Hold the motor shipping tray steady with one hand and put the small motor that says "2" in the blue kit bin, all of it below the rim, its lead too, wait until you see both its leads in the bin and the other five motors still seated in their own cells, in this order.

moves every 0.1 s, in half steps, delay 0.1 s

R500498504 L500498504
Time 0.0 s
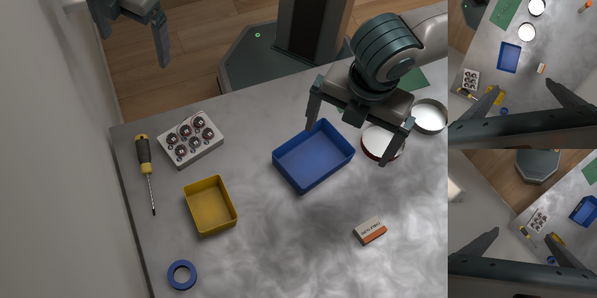C564 R456708410500600500586500449128e428652490 L553708357500600500586500449128e626653400

R500498504500504500500 L498498502500498500500
R502498504500510500500 L496496502500494500500
R506498504502522498500 L494496502500486500500
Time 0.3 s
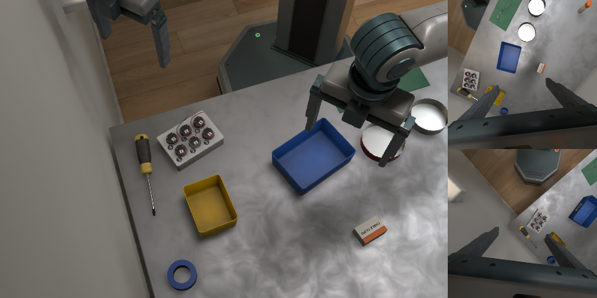C564 R457708410500600500585500448128e428652490 L553708357500600500587500450128e626653400

R510500504504534496500 L490496504500478500500
R516500503506542496500 L488498505500468500500
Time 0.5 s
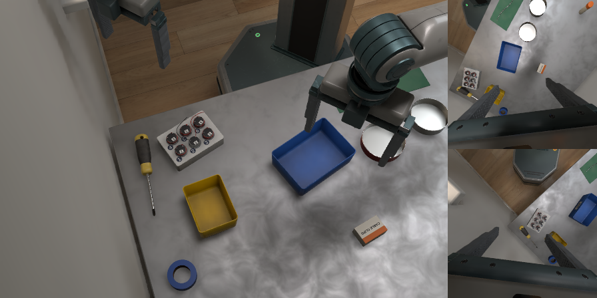C564 R457708410500600501582500443128e428652489 L553708357500600500588500453128e625653400

R522500503506548494500 L484498505498460500500
R528502503506550494500 L478498503498454500500
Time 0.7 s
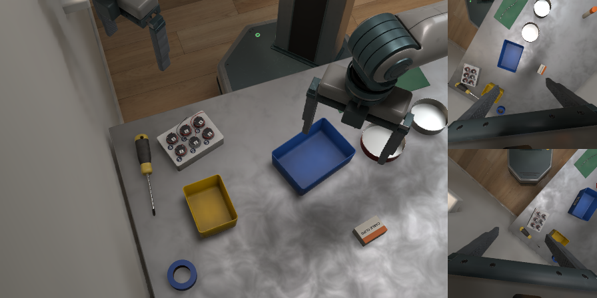C564 R459708410502600502573500431128e429652488 L552708357500600500593500464128e625653400

R532502503506550492500 L472498505500452500500
R536504504506550492500 L466500506500450500500
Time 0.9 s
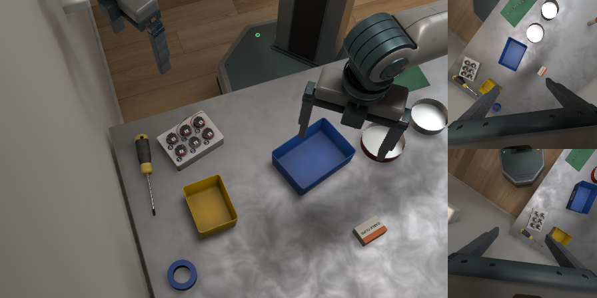C564 R461708410505600504563500422128e430652487 L550708357500600500597500476128e623653400

R540506504506550492500 L460502508500450500500
R544508506506550490500 L454504510500450500500
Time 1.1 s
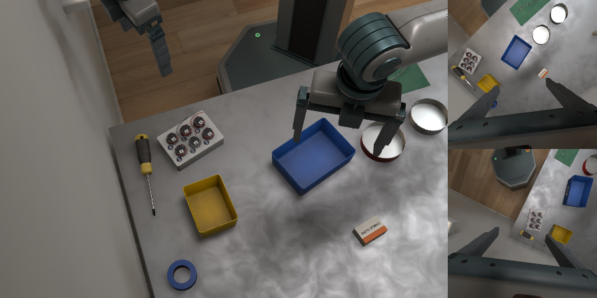C564 R464709410507600504554500416128e430652487 L548708357500600500599500486128e621652400

R548510506506548490500 L449506512500452500500e450490496
R548512506503548488500 L445508513500452500500
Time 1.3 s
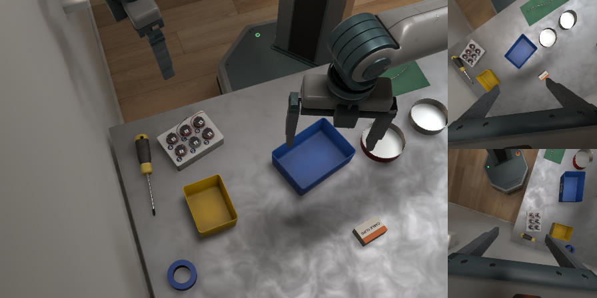C564 R468710410511599505539500408128e431653486 L543709358500600500600500504128e617652399

R550512506503548488500e500504498 L443510515500452500500
R550514508501550488500 L441512517498450500500
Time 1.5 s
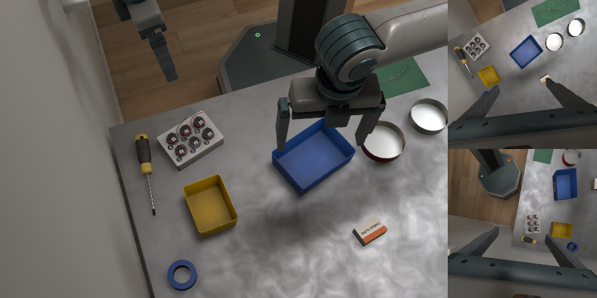C564 R472711410514599504526500404128e430653487 L539710359500600500599500517128e613650399

R548516508501550488500 L439514519498450500500
R550518508501550488500 L437516519500450500500
